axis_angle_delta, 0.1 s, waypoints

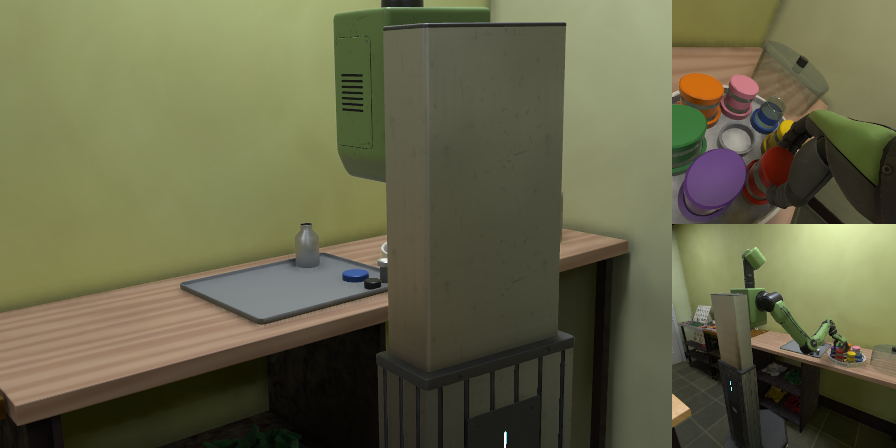R 484 -459 103, 0 0 -100, 27 -96 0, 53, tips 15 13 124, 24 81 125, 6 81 125, -10 42 56. Base. Camera -904 696 496, 84 -50 -21, -52 -85 -3

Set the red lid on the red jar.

position: 0.1 0.1 -0.2; gripper: 3.8; thumb: 0.1 2.3 -0.4; index: -0.1 -1.2 -0.2; middle: 0.0 -1.1 -0.2; ring: 0.0 0.0 0.0
base: 0.0 0.0 0.0
